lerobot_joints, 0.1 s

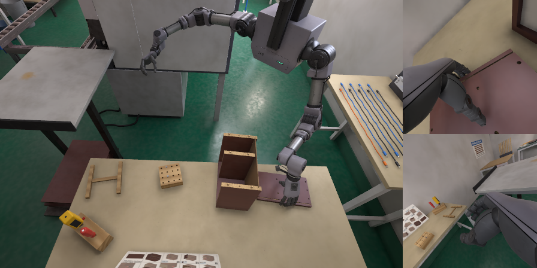R joints -11 81 76 152 -34 -8, 502 -577 1060, 41 77 -50, 88 -47 0, 42, tips 15 18 125, 23 76 126, 5 76 125, -13 76 122, -34 76 109. L joints 4 22 85 5 -71 43, 456 462 788, -15 -14 -98, -73 -65 20, 96, tips 15 12 123, 26 -106 124, 5 -107 125, -16 -107 121, -40 -102 103. Torso joints 506. Base. Camera 1090 413 1855, -46 -41 -79, -70 72 3
{"right_j1.pos": -11.4, "right_j2.pos": 81.5, "right_j3.pos": 76.5, "right_j4.pos": 152.1, "right_j5.pos": -34.4, "right_j6.pos": -8.0, "right_grip.pos": 44, "right_thumb_x.pos": 14.8, "right_thumb_y.pos": 18.4, "right_thumb_z.pos": 124.6, "right_index_x.pos": 23.1, "right_index_y.pos": 75.8, "right_index_z.pos": 125.9, "right_middle_x.pos": 5.0, "right_middle_y.pos": 75.5, "right_middle_z.pos": 125.4, "right_ring_x.pos": -13.3, "right_ring_y.pos": 75.7, "right_ring_z.pos": 122.0, "right_little_x.pos": -34.2, "right_little_y.pos": 76.4, "right_little_z.pos": 109.4, "left_j1.pos": 3.9, "left_j2.pos": 21.9, "left_j3.pos": 85.5, "left_j4.pos": 5.0, "left_j5.pos": -70.8, "left_j6.pos": 43.1, "left_grip.pos": 100, "left_thumb_x.pos": 14.6, "left_thumb_y.pos": 12.3, "left_thumb_z.pos": 122.9, "left_index_x.pos": 25.9, "left_index_y.pos": -105.6, "left_index_z.pos": 124.4, "left_middle_x.pos": 5.0, "left_middle_y.pos": -106.7, "left_middle_z.pos": 125.3, "left_ring_x.pos": -16.2, "left_ring_y.pos": -106.8, "left_ring_z.pos": 121.1, "left_little_x.pos": -39.8, "left_little_y.pos": -102.4, "left_little_z.pos": 103.0, "t1.pos": 505.6, "forward.pos": 0.0, "left.pos": 0.0, "turn_left.pos": 0.0}

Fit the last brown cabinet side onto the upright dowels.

{"right_j1.pos": -11.3, "right_j2.pos": 81.5, "right_j3.pos": 76.4, "right_j4.pos": 152.0, "right_j5.pos": -34.5, "right_j6.pos": -8.0, "right_grip.pos": 44, "right_thumb_x.pos": 14.9, "right_thumb_y.pos": 18.3, "right_thumb_z.pos": 124.2, "right_index_x.pos": 23.2, "right_index_y.pos": 75.8, "right_index_z.pos": 125.9, "right_middle_x.pos": 5.0, "right_middle_y.pos": 75.4, "right_middle_z.pos": 125.4, "right_ring_x.pos": -13.5, "right_ring_y.pos": 75.5, "right_ring_z.pos": 122.0, "right_little_x.pos": -34.6, "right_little_y.pos": 76.4, "right_little_z.pos": 109.5, "left_j1.pos": 3.9, "left_j2.pos": 21.8, "left_j3.pos": 85.5, "left_j4.pos": 4.8, "left_j5.pos": -70.8, "left_j6.pos": 43.2, "left_grip.pos": 100, "left_thumb_x.pos": 14.8, "left_thumb_y.pos": 12.2, "left_thumb_z.pos": 123.0, "left_index_x.pos": 25.6, "left_index_y.pos": -106.4, "left_index_z.pos": 124.4, "left_middle_x.pos": 5.0, "left_middle_y.pos": -106.0, "left_middle_z.pos": 125.6, "left_ring_x.pos": -16.0, "left_ring_y.pos": -103.5, "left_ring_z.pos": 121.9, "left_little_x.pos": -39.5, "left_little_y.pos": -102.6, "left_little_z.pos": 103.0, "t1.pos": 505.6, "forward.pos": -6.4, "left.pos": -6.3, "turn_left.pos": 0.0}
